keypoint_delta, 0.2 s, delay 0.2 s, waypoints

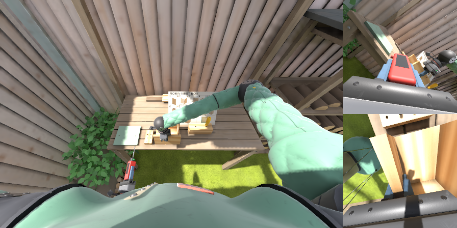R -34 794 380, 14 99 0, 0 0 100, 16. L -264 806 173, -1 -1 100, 71 -71 0, 42. Base. Head 0 52. Camera 1644, 0 79 61, 100 0 0

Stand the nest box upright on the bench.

R507489500486502516486502484 L501499500492506500506492501 B500500500 E498496
